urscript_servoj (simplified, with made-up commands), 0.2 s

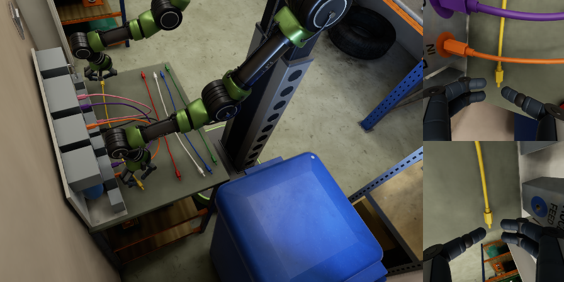R joints 8 25 52 -8 -108 8, 554 -330 42, 13 -24 -96, 97 -18 17, 22, tips 0 -20 130, 12 19 131, -12 19 131. L joints -6 24 54 -2 -108 19, 560 212 43, 16 22 -96, -97 -14 -19, 22, tips 0 20 129, 12 -19 131, -12 -19 131. Torso joints 767. Base. Camera 640 678 1084, -33 -42 -84, -89 43 14
right: servoj([0.1322, 0.4332, 0.9097, -0.1456, -1.8807, 0.1379])
right: rq_move(211)
right: set_thumb([0.000, -0.020, 0.130])
right: set_index([0.012, 0.019, 0.131])
right: set_middle([-0.012, 0.019, 0.131])
left: servoj([-0.0962, 0.4211, 0.9355, -0.0362, -1.8899, 0.3249])
left: rq_move(210)
left: set_thumb([0.000, 0.020, 0.129])
left: set_index([0.012, -0.019, 0.131])
left: set_middle([-0.012, -0.019, 0.131])
set_torso([0.767])
set_base([0.000, 0.000, 0.0000])

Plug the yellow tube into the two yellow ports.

right: servoj([0.1168, 0.5700, 0.5714, -0.1597, -1.7530, 0.1214])
right: set_index([0.012, 0.019, 0.130])
right: set_middle([-0.012, 0.019, 0.130])
left: servoj([-0.1139, 0.5961, 0.5281, -0.0539, -1.7495, 0.2873])
left: rq_move(209)
